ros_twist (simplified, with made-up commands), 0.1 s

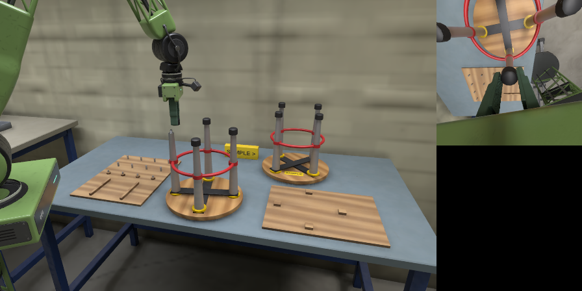R 578 132 280, 0 0 -100, -34 -94 0, 28. Base. Camera 422 -827 584, 28 89 -37, 95 -31 -2

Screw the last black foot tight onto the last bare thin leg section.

twist: {linear: {x: -0.045, y: 0.021, z: -0.015}, angular: {x: -0.01, y: -0.02, z: 0.03}}
gripper: {position: 0.000}
cmd_vel: {linear: {x: 0.000, y: 0.000}, angular: {z: 0.00}}
